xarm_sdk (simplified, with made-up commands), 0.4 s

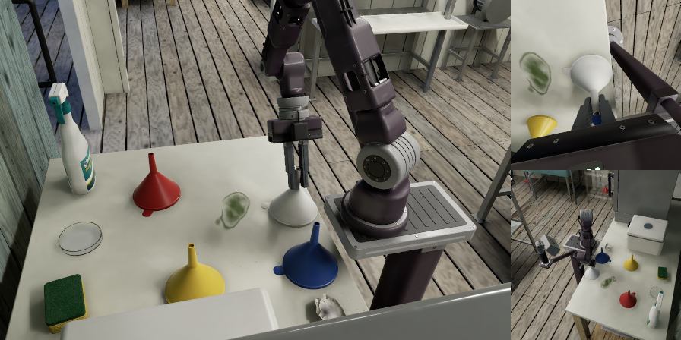R 210 -157 95, 0 46 -89, -100 1 1, 17. Camera 487 527 692, -20 -77 -61, -97 23 3
arm.set_servo_cartesian([210.0, -157.1, 95.2, 179.6, 27.1, -90.5])
arm.set_gripper_position(130)

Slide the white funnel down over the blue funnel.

arm.set_servo_cartesian([210.3, -156.5, 121.7, 180.2, 26.6, -88.0])
arm.set_gripper_position(100)
